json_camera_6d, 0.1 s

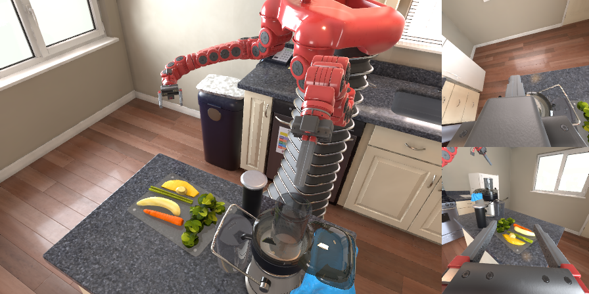R -224 -193 1370, 17 67 -72, -99 12 -11, 80. L 167 71 646, -28 94 -18, -86 -17 48, 0. Camera 983, 0 -78 -63
{"right": {"position": [-0.224, -0.193, 1.370], "rotation": [-0.016, -0.729, -0.685, -0.986, 0.124, -0.110], "gripper": 0.080}, "left": {"position": [0.167, 0.071, 0.646], "rotation": [-0.422, -0.289, -0.859, -0.861, -0.170, 0.480], "gripper": 0.000}}

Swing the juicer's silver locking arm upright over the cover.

{"right": {"position": [-0.225, -0.191, 1.370], "rotation": [-0.017, -0.728, -0.685, -0.986, 0.125, -0.109], "gripper": 0.080}, "left": {"position": [0.105, 0.085, 0.662], "rotation": [-0.149, -0.267, -0.952, -0.967, -0.163, 0.197], "gripper": 0.000}}
